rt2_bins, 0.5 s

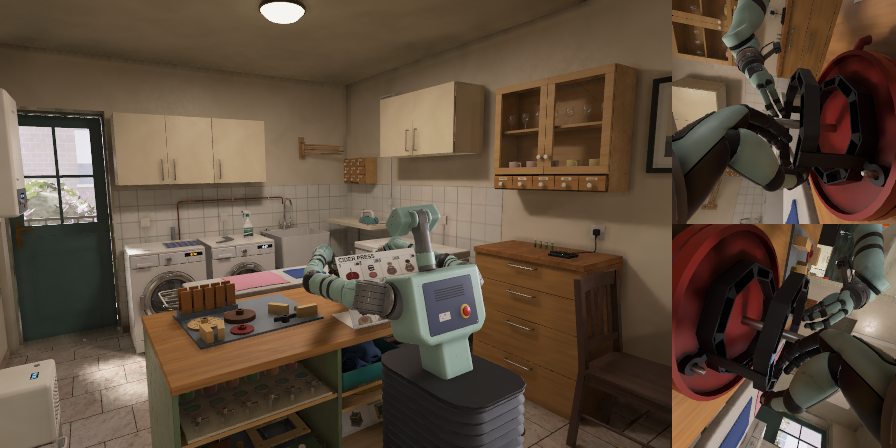R 753 -193 999, 80 15 -58, -17 99 1, 34, tips 13 16 105, 18 62 106, 3 63 106. L 725 -32 997, 56 -26 -78, 3 96 -29, 34, tips 12 -16 104, 18 -62 105, 3 -63 105. Base. Camera -924 992 1474, 85 -52 -12, -52 -85 -1

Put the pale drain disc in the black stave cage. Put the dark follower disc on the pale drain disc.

0 128 128 163 128 128 128 147 128 128 128 128 128 128 128 128 128 128 128 141 128 128 128 147 128 128 128 128 128 128 128 128 128 128 128 128
